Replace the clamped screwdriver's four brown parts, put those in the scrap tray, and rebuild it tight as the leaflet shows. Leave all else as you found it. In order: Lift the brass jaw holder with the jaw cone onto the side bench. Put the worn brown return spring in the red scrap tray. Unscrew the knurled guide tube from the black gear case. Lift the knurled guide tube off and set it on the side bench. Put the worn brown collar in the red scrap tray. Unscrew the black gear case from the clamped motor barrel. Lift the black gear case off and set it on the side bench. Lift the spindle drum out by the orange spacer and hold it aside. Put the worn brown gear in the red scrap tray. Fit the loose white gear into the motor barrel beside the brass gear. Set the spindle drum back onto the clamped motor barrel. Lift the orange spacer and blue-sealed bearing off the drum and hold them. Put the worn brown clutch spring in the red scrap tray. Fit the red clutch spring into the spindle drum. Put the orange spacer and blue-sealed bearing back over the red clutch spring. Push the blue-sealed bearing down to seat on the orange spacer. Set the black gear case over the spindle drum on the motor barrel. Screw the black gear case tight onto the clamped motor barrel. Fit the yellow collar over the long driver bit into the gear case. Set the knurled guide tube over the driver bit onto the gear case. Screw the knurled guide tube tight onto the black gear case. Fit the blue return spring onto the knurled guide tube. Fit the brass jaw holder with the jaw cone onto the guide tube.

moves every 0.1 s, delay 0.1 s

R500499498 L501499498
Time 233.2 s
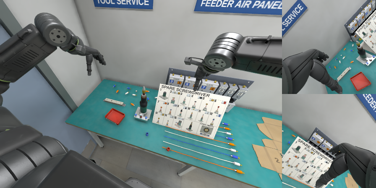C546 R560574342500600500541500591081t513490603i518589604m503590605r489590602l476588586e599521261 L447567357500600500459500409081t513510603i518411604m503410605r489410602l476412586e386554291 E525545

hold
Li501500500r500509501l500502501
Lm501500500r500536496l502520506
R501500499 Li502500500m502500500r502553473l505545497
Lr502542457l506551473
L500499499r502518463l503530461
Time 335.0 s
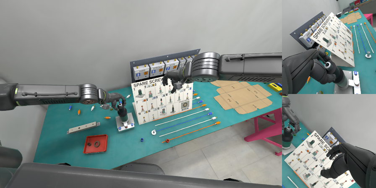C553 R531593331500600500456500590040t512513605i520566605m505565605r492534556l482533550e609532279 L470628325520597487459496409031t511481604i521438605m505438605r492465547l482465543e385561283 E504552

L500497498504434499500e529523530
L502498498503450499500e537498540
L503499498502464499500e545461549
Re499500501 L502499498501471500500e557434553
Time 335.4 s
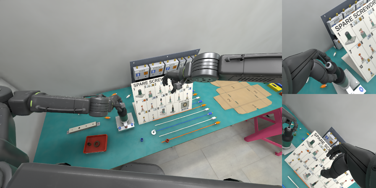C552 R531593331500600500456500590040t512513605i520566605m505565605r492534556l482533550e609532280 L470627326524597505526499404031t512483604i520440605m505439605r491464547l482465543e395563294 E504552

L500498498501473501500e565426548
L498498498500474502500e567435537
L498498499500480503500e552454524
hold
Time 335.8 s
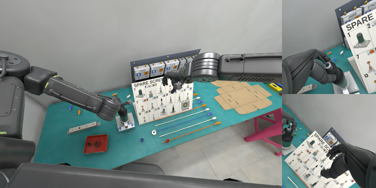C552 R532593331500600500456500590040t512513605i520566605m505565605r492534556l482533550e610532279 L471627325523597512550499413031t511482604i520440605m505438605r491464547l482465543e409546305 E504552

L498499500500494502500t505488497
hold
L499499499
Lt503486498m501505499
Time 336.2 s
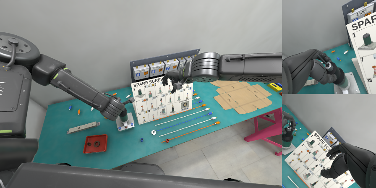C552 R531593331500600500456500590040t512513605i520566605m505565605r492534556l482533550e609532279 L470627326520597514559500419031t513484604i520440605m505440605r491464547l482465543e416540308 E504552

Lt502488498i499505499m500504499
L500499499500503500500t501496500i500502500m500501500
L499499499500506500500t500501500i500499500m499500500
L499499499500511500500t500501500i500499500m500499500
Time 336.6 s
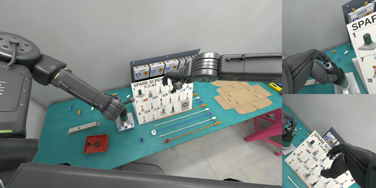C552 R531593331500600500456500590040t512513605i520566605m505565605r492534556l482533550e609532279 L470627326520597514558500419032t512484604i520440606m505439605r491464547l482465543e416540308 E504552

L499499500500517500500t500502500i500498500m500498500e482500491
L499500500500534500500t500502500i500498500m500497500e455511477
L499500501500553500500t500505500i500494500m500495500r500500501l500500501e431522459
L498500501500569499500i500494500m500495500r500501503e423528445
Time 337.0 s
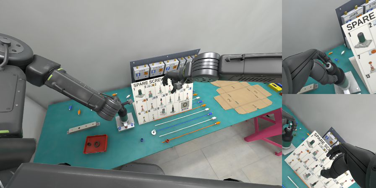C552 R531593331499600500456500590040t512513605i520566605m505565605r492534556l482533550e609532279 L470627326522597508538499408038t513487604i520437606m505437605r491464547l482465543e405542302 E504552

L497499502501577499500t500502500l500502504e433521445
L497498502502577499500m501498500r500501505l500501503e459508461
L500497501502572497500e490482487
L502495504503558496500r500500503l501501503e513467507
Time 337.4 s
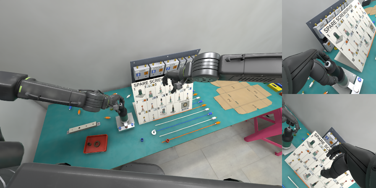C552 R532593331500600500456500590040t512513605i520566605m505565605r492534556l482533550e610532280 L470628325519597487461496408046t513490604i520432606m505432605r491465552l481466547e390545290 E504552

L503494506503542496500e520468514
L502494507503529497500r500500502l501501502e513484510
L501496505503523499500l500500501e500509502
L501498501502524499500l500500501
